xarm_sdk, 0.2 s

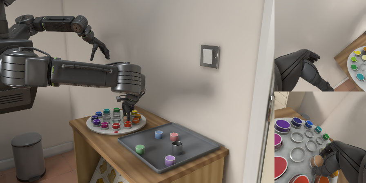R 548 -15 35, -1 0 -100, 26 97 0, 19, tips 13 18 105, 13 60 106, 5 37 53, -9 36 47, -18 35 43. L 535 216 304, 0 0 -100, -100 0 0, 81, tips 13 10 103, 18 -89 104, 3 -90 105, -11 -90 102, -24 -88 86. Base. Camera -52 -960 481, 55 79 -27, 82 -58 -1
right.set_servo_cartesian([548.0, -15.4, 34.7, -179.9, -0.3, 165.1])
right.set_gripper_position(198)
right.move_thumb(12.6, 17.6, 104.6)
right.move_index(12.6, 60.4, 105.9)
right.move_middle(5.5, 37.4, 52.8)
right.move_ring(-8.7, 35.6, 47.3)
right.move_little(-18.2, 34.9, 43.1)
left.set_servo_cartesian([535.3, 216.2, 303.5, 179.9, 0.0, -90.0])
left.set_gripper_position(850)
left.move_thumb(12.6, 10.3, 103.3)
left.move_index(17.7, -89.0, 104.3)
left.move_middle(3.3, -89.5, 105.2)
left.move_ring(-10.5, -90.1, 102.1)
left.move_little(-23.6, -87.9, 85.7)
base.move(0.0, 0.0, 0.0)

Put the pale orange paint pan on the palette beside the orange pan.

right.set_servo_cartesian([548.1, -15.6, 33.9, -179.9, -0.3, 165.2])
right.set_gripper_position(217)
right.move_thumb(12.6, 15.6, 104.6)
right.move_index(12.6, 60.6, 105.6)
right.move_middle(5.5, 37.4, 52.7)
right.move_ring(-8.9, 35.7, 47.0)
right.move_little(-17.9, 35.0, 43.2)
left.set_servo_cartesian([535.5, 216.1, 303.5, 179.9, 0.0, -90.0])
base.move(-0.2, -0.2, 0.0)
